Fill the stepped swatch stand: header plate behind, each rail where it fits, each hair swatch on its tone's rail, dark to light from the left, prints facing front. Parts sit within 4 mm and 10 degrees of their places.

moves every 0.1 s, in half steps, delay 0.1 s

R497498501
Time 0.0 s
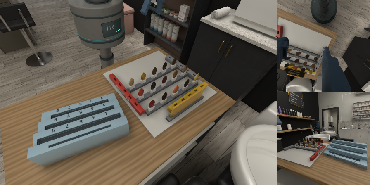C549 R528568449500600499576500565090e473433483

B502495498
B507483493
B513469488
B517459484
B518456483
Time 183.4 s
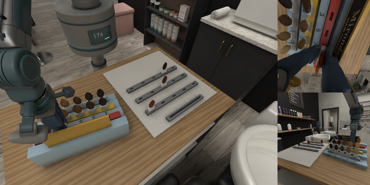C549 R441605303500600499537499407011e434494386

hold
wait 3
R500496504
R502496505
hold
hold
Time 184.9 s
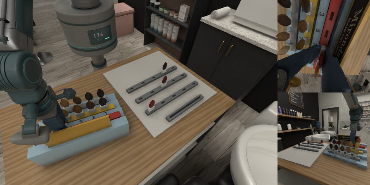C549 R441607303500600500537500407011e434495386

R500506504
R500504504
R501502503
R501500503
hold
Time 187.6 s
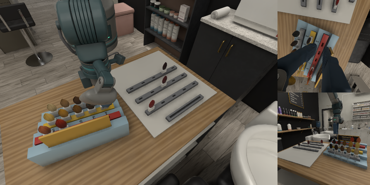C549 R480590320500600499547499412023e454477398

R593536542500492500500
R593538542501492498500
R590538544501492498500
R587536542498492499500
R580534537498492499500
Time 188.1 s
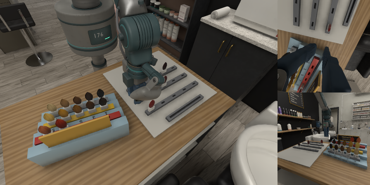C549 R505600331500600500554500416023e468482401

R562524528499494497500
R538514518501496498500
R515504511
hold
hold
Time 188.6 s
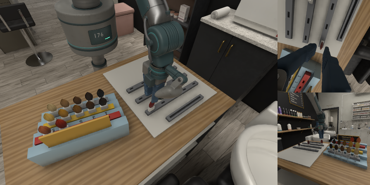C549 R519607337500600499558499418023e477487403

hold
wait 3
R498498499
hold
hold
hold
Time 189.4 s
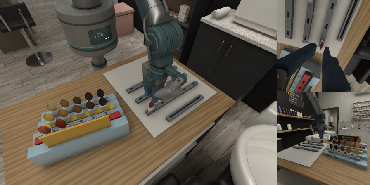C549 R519607337500600499558499418023e477488403

R498508504
R500522504
R501542503
R499554502
R497562503
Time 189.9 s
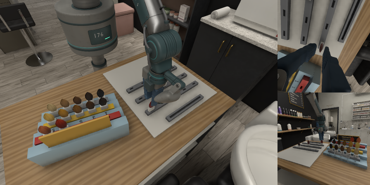C549 R519614337500600499558499418023e477491402

R499558502
R499546502
R498530504
R496514505
R495502507
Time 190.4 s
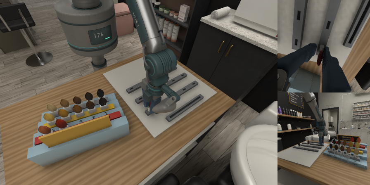C549 R519627337500600500558500418023e479501399

hold
hold
hold
R499498502500500500486
hold
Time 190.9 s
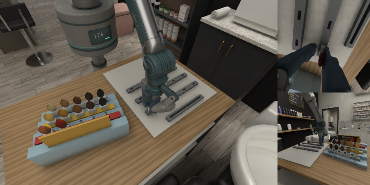C549 R518627337500600499558499418023e479501399

hold
hold
hold
R498496504500500500497
R498496504500500500497
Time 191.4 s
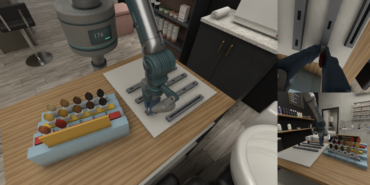C549 R518627337500600499558499418011e479501399

R499498502500500500497
R499498502
hold
hold
R499478502
R496458500
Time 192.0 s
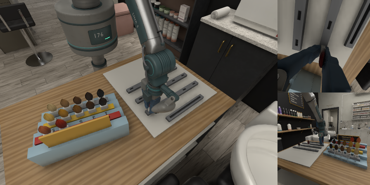C549 R518627337500600499558499418011e479501399

R477442493500502500500
R455436484500506500500
R437430474500508500500
R428426470500508500500
R424424469500508500500
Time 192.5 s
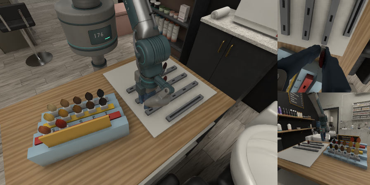C549 R510613334500600499555499416011e473490400

R424424469500506500500
R424426469501506503500
R425428467501508503500
R423434466500508500500
R417442466500508500500
